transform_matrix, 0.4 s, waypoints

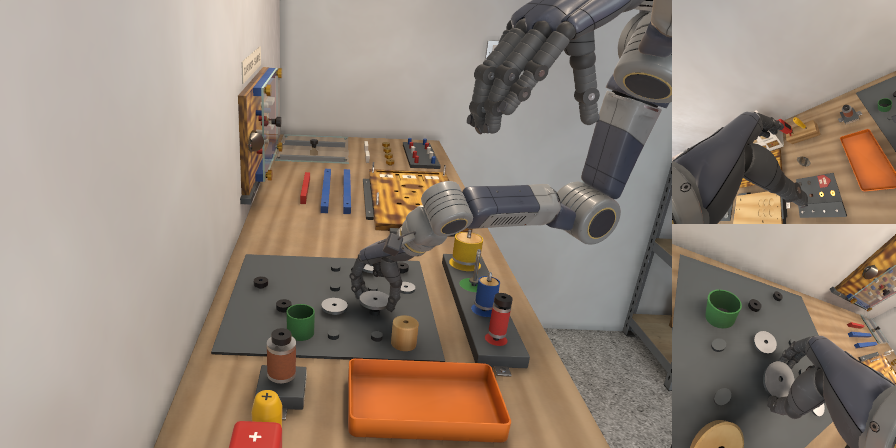R 517 -266 33, 0 0 -100, 56 -83 0, 50, tips 15 13 125, 24 78 125, 6 79 125, -10 41 59, -21 40 54. L 506 106 459, 0 0 -100, -100 0 0, 96, tips 15 12 123, 21 -106 124, 4 -106 125, -13 -107 122, -28 -104 102. Base. Camera 821 569 574, -24 -88 -41, -97 24 4
right matrix: 0.825 0.565 -0.002 0.517 0.565 -0.825 -0.005 -0.266 -0.005 0.003 -1.000 0.033; gripper: 0.050; thumb: 0.015 0.013 0.125; index: 0.024 0.078 0.125; middle: 0.006 0.079 0.125; ring: -0.010 0.041 0.059; little: -0.021 0.040 0.054
left matrix: 0.000 -1.000 -0.002 0.506 -1.000 0.000 0.002 0.106 -0.002 0.002 -1.000 0.459; gripper: 0.096; thumb: 0.015 0.012 0.123; index: 0.021 -0.106 0.124; middle: 0.004 -0.106 0.125; ring: -0.013 -0.107 0.122; little: -0.028 -0.104 0.102
base: 0.000 0.000 0.000

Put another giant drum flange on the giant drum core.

right matrix: 0.798 0.603 -0.002 0.495 0.603 -0.798 -0.004 -0.277 -0.004 0.002 -1.000 0.103; gripper: 0.035; thumb: 0.016 0.019 0.124; index: 0.024 0.074 0.124; middle: 0.006 0.078 0.124; ring: -0.010 0.042 0.058; little: -0.021 0.041 0.053
left matrix: 0.000 -1.000 -0.003 0.506 -1.000 0.000 0.002 0.106 -0.002 0.003 -1.000 0.459
base: 0.000 0.000 0.001
